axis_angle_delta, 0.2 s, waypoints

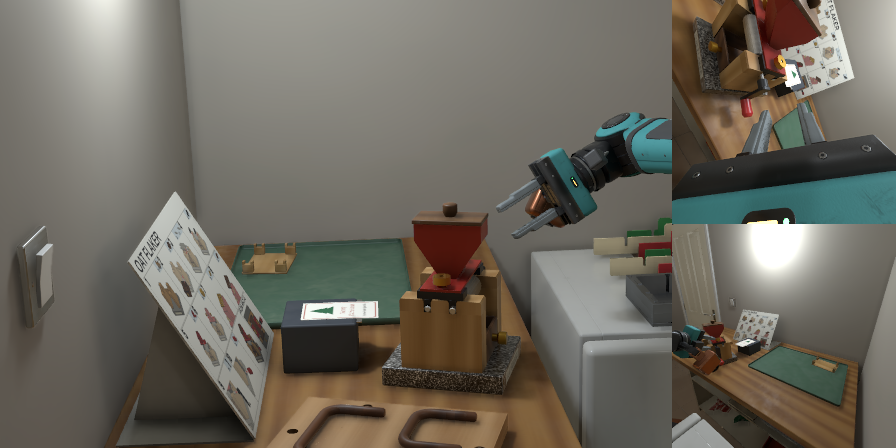R 372 -286 184, 84 33 -43, 49 -14 86, 37. Base. Camera 557 1390 616, 5 -97 -25, -100 -4 -5

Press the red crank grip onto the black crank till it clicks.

position: 0.0 0.0 0.2; rotation: 0.36 -0.93 -0.02 0.3
base: 0.0 0.0 0.0
